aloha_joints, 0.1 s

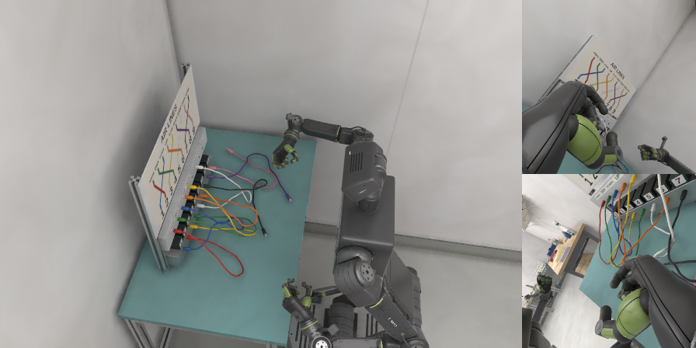R joints -11 62 13 86 139 -91 8, 317 -349 203, -48 87 -9, 86 44 -26, 17, tips 17 25 106, 17 69 108, 7 44 74, -10 40 66, -22 40 59. L joints -48 14 28 134 143 -62 -30, 209 179 250, 8 -99 9, -87 -11 -49, 17, tips 17 -25 106, 17 -69 108, 6 -44 75, -10 -40 66, -21 -39 59. Torso joints 455. Base. Camera 169 971 1746, 13 -63 -77, -98 -18 -2
[-0.842, 0.236, 0.497, 2.342, 2.488, -1.086, -0.532, 0.18, 0.017, -0.025, 0.106, 0.017, -0.069, 0.108, 0.006, -0.044, 0.075, -0.010, -0.040, 0.066, -0.021, -0.039, 0.059, -0.183, 1.077, 0.232, 1.505, 2.427, -1.595, 0.144, 0.18, 0.017, 0.025, 0.106, 0.017, 0.069, 0.108, 0.007, 0.044, 0.074, -0.010, 0.040, 0.066, -0.022, 0.040, 0.059, 0.455, 0.000, 0.000, 0.000]

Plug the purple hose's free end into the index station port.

[-0.841, 0.236, 0.497, 2.341, 2.489, -1.087, -0.531, 0.18, 0.017, -0.024, 0.106, 0.017, -0.069, 0.108, 0.006, -0.044, 0.075, -0.010, -0.040, 0.066, -0.021, -0.039, 0.059, -0.152, 1.095, 0.212, 1.498, 2.394, -1.593, 0.127, 0.18, 0.017, 0.025, 0.106, 0.017, 0.069, 0.107, 0.007, 0.044, 0.074, -0.010, 0.040, 0.066, -0.022, 0.040, 0.059, 0.455, 0.000, 0.000, 0.000]
